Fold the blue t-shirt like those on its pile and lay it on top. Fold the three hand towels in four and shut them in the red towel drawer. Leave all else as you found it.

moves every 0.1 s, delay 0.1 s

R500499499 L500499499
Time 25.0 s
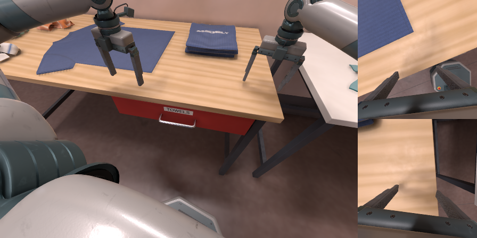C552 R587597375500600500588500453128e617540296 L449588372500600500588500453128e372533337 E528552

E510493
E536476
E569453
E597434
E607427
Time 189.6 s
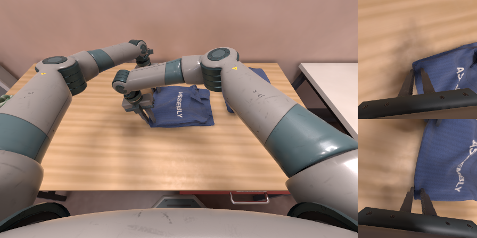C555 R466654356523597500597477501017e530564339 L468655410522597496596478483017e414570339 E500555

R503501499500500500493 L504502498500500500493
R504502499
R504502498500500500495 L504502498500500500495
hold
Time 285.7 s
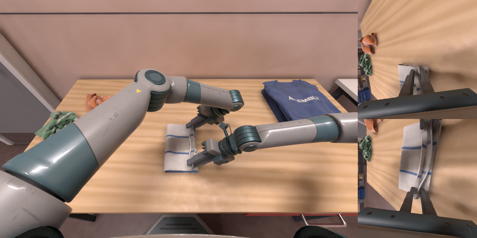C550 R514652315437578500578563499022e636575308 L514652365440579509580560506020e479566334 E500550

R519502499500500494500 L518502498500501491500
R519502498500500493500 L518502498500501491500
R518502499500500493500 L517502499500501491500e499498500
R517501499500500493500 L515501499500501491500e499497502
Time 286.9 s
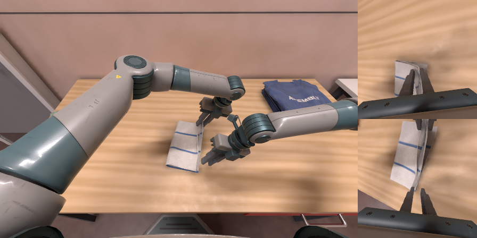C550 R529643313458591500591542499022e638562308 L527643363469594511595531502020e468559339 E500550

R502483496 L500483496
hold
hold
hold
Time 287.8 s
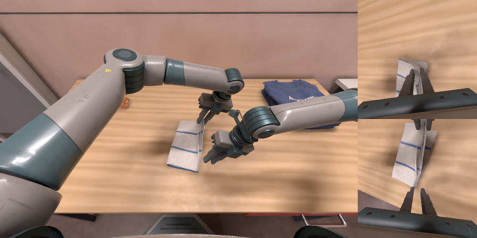C550 R530638312463593500593537499022e637555311 L527638362474596511597526502020e463555341 E500550

R512495502 L505511497500506502500
R515493504500500502500 L506513497500506502500
R517492505 L505514497500506502500
R519491506500500502500 L504515498500506502500
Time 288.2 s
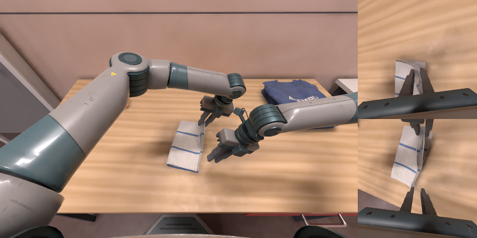C550 R534636313461592500592539499022e641554306 L529642362472595512596528496020e466557340 E500550

R520491506 L503515498501506502500
R520491506500500502500 L502516498501506503500
R520492506 L502516498501505503500e514508495
R519492507500500502500 L501515499500504503500
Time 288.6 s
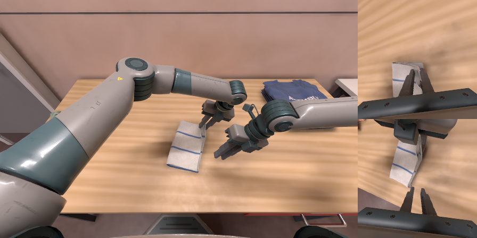C550 R541634316459591500591541499022e647552298 L530648361471594514594531489020e469560339 E500550

R519492508 L501513499500503503518
R518492508500500502500 L500509498
R518491509
R518491508500500502500
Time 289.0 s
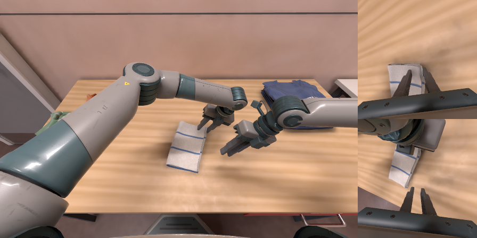C550 R547632319457590500590543499022e652551291 L531653361468594515593534486038e472563337 E500550

R518491508500500501503 L500499499
R518491509500500501500 L502500499500500498500
R517491509500500501500 L506501498500501497500
R517491511500500502500 L510502497500501495500
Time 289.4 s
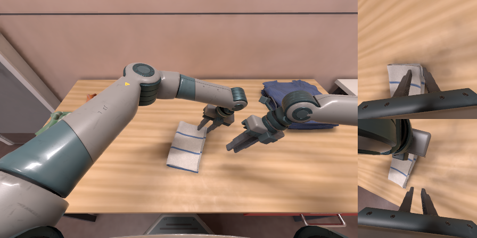C550 R553629322456590500590544499025e656550284 L531653361469594515593533486038e472563337 E500550

R517492511501500502505 L513502496499501493500
R517492511 L515501496499501492500
R517492511500500501500 L515499495498501492503
R516492512500500501500 L515497494498501491500
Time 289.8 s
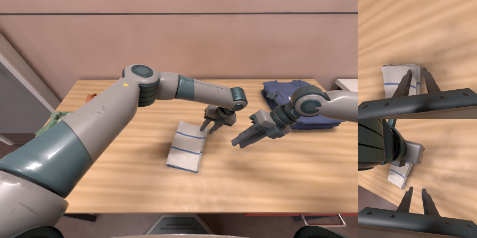C550 R559627325454589500589546500030e658549279 L536654360476596515595527485038e471564337 E500550

R516492513500500502505 L514495494498501490500
R516492513 L511492494499501490500
R516491513500500502500 L507489494499501490503
R516491514 L502484495499501492500
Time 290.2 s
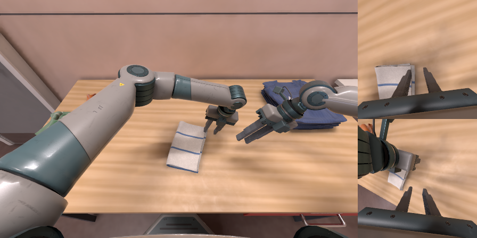C550 R564625330452588500588548500035e659549276 L540652359486598513597516483044e469565338 E500550

R514491514500500501504 L500479495498501493500e483488506
R513492514500500501500e500497499 L498472496498500493500
R512494512e500496500 L497468497499500494500
R509494510500500501500 L496468498499500495500
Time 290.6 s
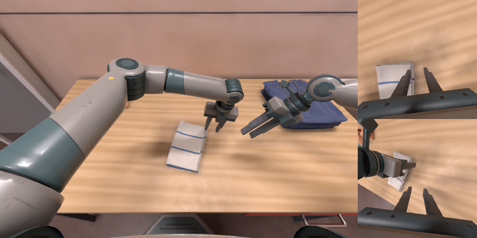C550 R569622334451587500587549500039e660548274 L540645358494599512598508482044e462561340 E500550

R507496507 L496472498499501496503
R504497504 L497481498
hold
hold
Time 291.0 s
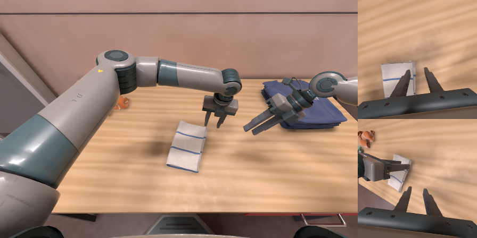C550 R572621337450587500587550500039e660547274 L540637357498599511598504482047e457556342 E500550

hold
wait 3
L496499496500503500500
L493499493500506500500
L488499490500511501500
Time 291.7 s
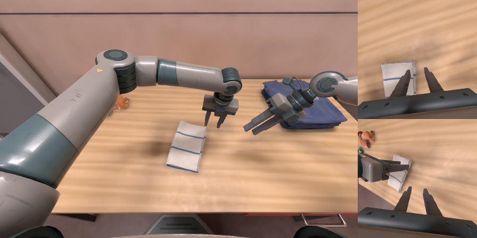C550 R572621337450587500587550499039e660547274 L539637357498599511598504480047e457555342 E500550

L485499487500515501500
L482499484500519502500
L480499481500521502500
L479499479500522502500
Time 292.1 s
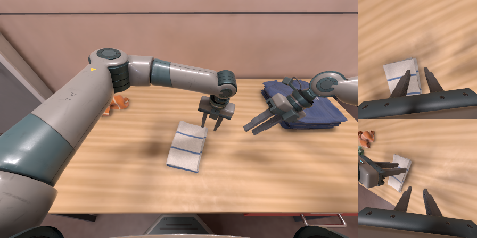C550 R572621337450587500587550499039e660547274 L535637353499599511593505464047e452555342 E500550

L479499479499523503500
L480499479499523503500
L480499479499524503500
L480500478500523503500
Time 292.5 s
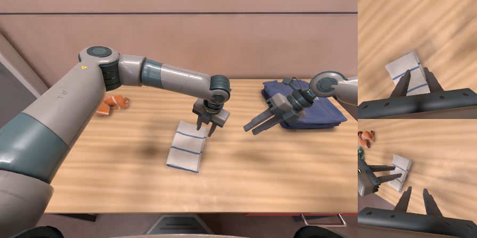C550 R572621337450587500587550499039e660547274 L529637347499599511581507442047e446554343 E500550

L480500478500523502503
L481500478499523502500
L481499478499523503500
L481499478499523503500e490493500
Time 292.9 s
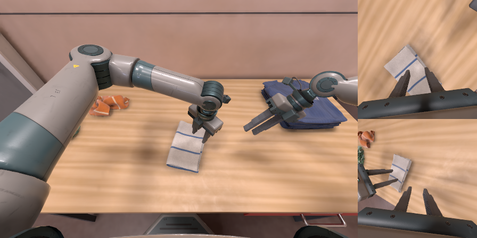C550 R572621337450587500587550499039e660547274 L523637340499599511563509423050e441553343 E500550

L482499478500523503500
L482500478500523502500
L482502478501523502500
L482505477501524502500
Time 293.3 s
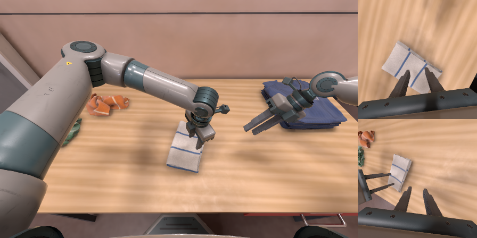C550 R572621337450587500587550499039e660547274 L517637333499599511541511409050e437551343 E500550

L483507477502524502500
L483510477501523502500
L484513477501523501500
L484515477501523501500
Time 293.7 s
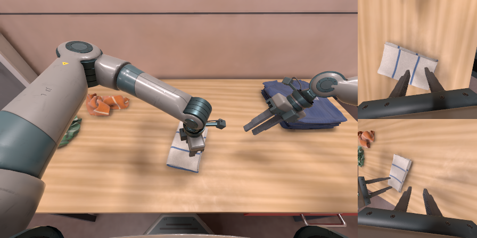C550 R572621337450587500587550499039e660547274 L512640326501599513515513402050e434551343 E500550

L484517477502523501500
L486516478502522501500
L487515480502520501500
L490513483501516501500
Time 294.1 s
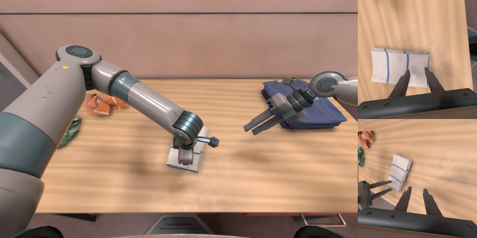C550 R572621337450587500587550499039e660547274 L507645319503599515490515402050e432553343 E500550

L492510487501513501500
L495506491e502501500
Le502499500
hold
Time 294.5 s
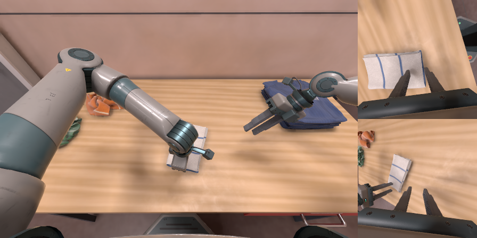C550 R572621337450587500587550499039e660547274 L505648315504599515476516404050e431555343 E500550

hold
hold
hold
L498503499
L498506499
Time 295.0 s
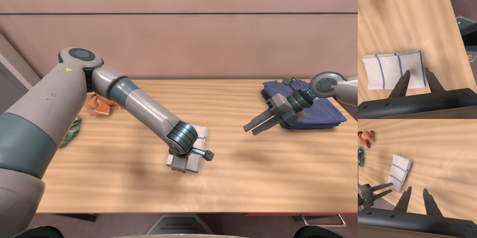C550 R572621337450587500587550499039e660548274 L505649315504599515476516404050e432555343 E500550

L498509499
L499510499
L499511499500501500500
L500511499
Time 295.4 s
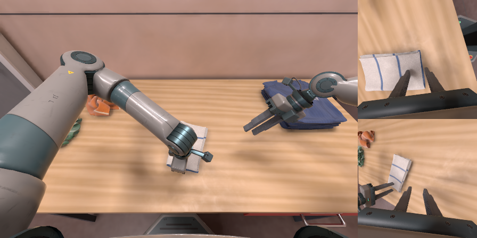C550 R572621337450587500587550499039e660548274 L505652315504599515476516404050e431557343 E500550

L500511499
L499510499
hold
hold
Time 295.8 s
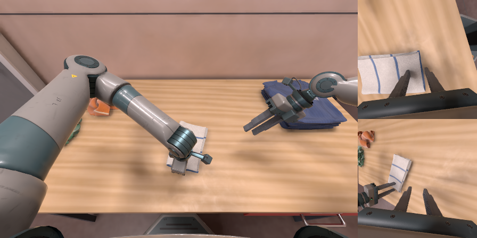C550 R572621337450587500587550499039e660548274 L505656315504599515475516404050e432560342 E500550

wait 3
L499501499
hold
hold
L499501499
hold
hold
L499501499
hold
hold
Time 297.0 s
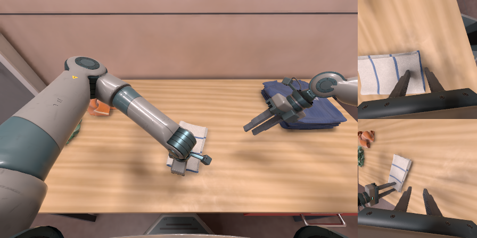C550 R572621337450587500587550499039e660548274 L505656315504599515475516404050e432561342 E500550

L499501500500500500494
L500501501501500500500
L500501503502500500493
L500501503503500500500
L500501504503500499492
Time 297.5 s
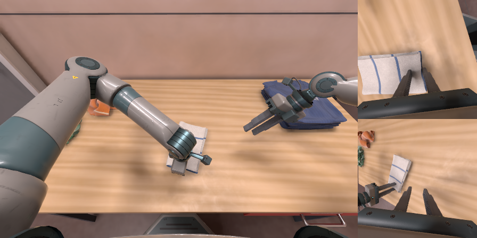C550 R572621337450587500587550499039e660548274 L505656316505598517475517405038e432561342 E500550

L501500504504500499500
L501500504504500499494
L501501505504500499500
L500501504504500499493
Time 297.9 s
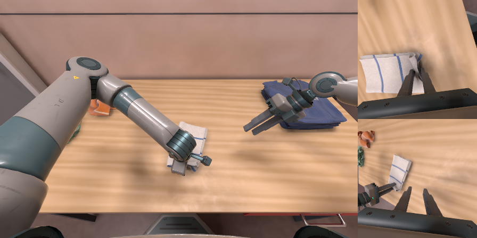C550 R572621337450587500587550499039e660548274 L505656317505598521475521405024e433561343 E500550

L500500504504500499500
L500500503504500499493
L500501503504500499500
L500501501503500499494
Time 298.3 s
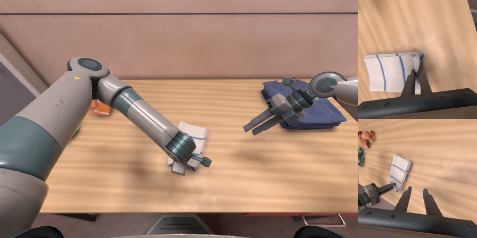C550 R572621337450587500587550499039e660548274 L506656319507597525476526406013e433562343 E500550

L500501500504500499500
L499502500504500499495
L499502500504500499495
L499501500503500499495
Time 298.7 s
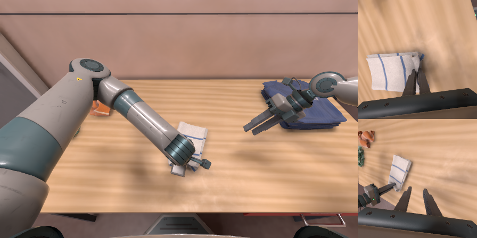C550 R572621337450587500587550499039e660548274 L506656319508595529476530408009e434563343 E500550

L500501500502500499495
hold
hold
hold
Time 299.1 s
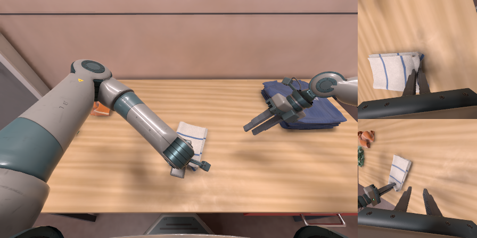C550 R572621337450587500587550499039e660548274 L506656319508595531476532408009e434563342 E500550

hold
L500496500
L500492501499500500500
L501485503498500501500
L501480504
L502474505498500501500
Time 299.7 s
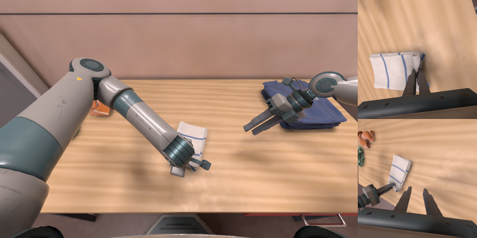C550 R572621337450587500587550499039e660548274 L506654320508595530476531408008e434562342 E500550

L502470506497500501500
L502466507497500501500
L502463509496499501500
L502461511496499501500
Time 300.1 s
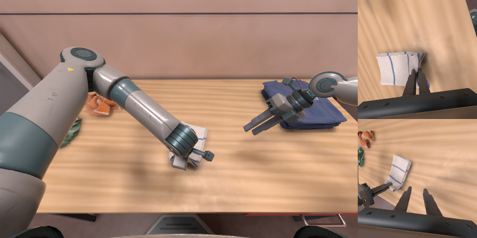C550 R572621337450587500587550499039e660548274 L507645322507596527476528407008e433554343 E500550

L502460512496499501500
L502460515496499501500
L503461517496499500500e491468496
L503461519496499501500
